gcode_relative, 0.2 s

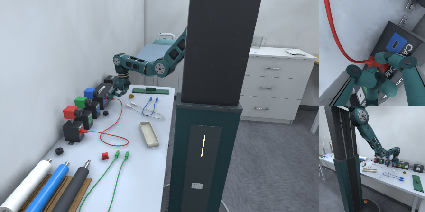R 264 492 49, 4 52 -85, 9 85 52, 24, tips 0 30 107, 13 7 151, -15 9 152. Base. Camera -884 119 596, 89 7 -45, 10 -99 4

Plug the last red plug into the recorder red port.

G91 G1 X0.4 Y2.6 Z0.0 A0.7 B-0.3 C-0.1 S9.5
